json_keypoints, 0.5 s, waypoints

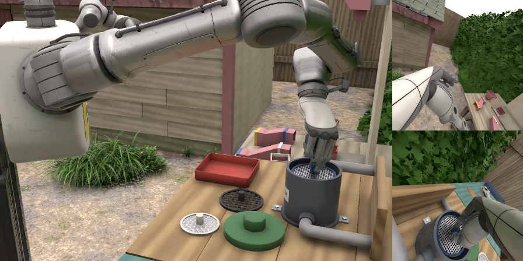R 600 -295 125, -11 3 -99, -22 -97 0, 2, tips 16 36 134, 17 62 135, 7 47 75, -11 43 66. L 402 540 289, 63 -53 -57, -60 -80 8, 104, tips 9 10 133, 25 -112 135, 7 -113 135, -11 -113 131. Base. Camera 95 -1065 535, 27 90 -35, 96 -29 -1
{"right": {"points": [613.3, -298.1, 243.9, 602.2, -284.0, 124.8, 597.1, -305.8, 124.8], "thumb": [16.2, 35.7, 133.5], "index": [17.3, 61.7, 134.8], "middle": [7.2, 47.1, 74.5], "ring": [-10.6, 43.5, 66.0]}, "left": {"points": [326.9, 603.5, 357.7, 365.6, 491.0, 294.1, 439.3, 589.8, 284.3], "thumb": [8.8, 9.9, 133.1], "index": [24.9, -112.5, 134.8], "middle": [6.5, -112.5, 135.3], "ring": [-11.4, -113.3, 131.3]}, "base": [0.0, 0.0, 0.000]}

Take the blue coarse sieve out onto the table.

{"right": {"points": [612.7, -260.2, 298.9, 601.1, -247.6, 179.7, 596.6, -267.1, 179.8], "thumb": [17.2, 51.9, 128.6], "index": [20.2, 45.8, 129.0], "middle": [7.3, 47.2, 68.7], "ring": [-10.6, 44.8, 61.1]}, "left": {"points": [327.3, 603.5, 357.5, 366.0, 490.9, 293.8, 439.7, 589.7, 284.1]}, "base": [-0.3, 0.0, -0.001]}
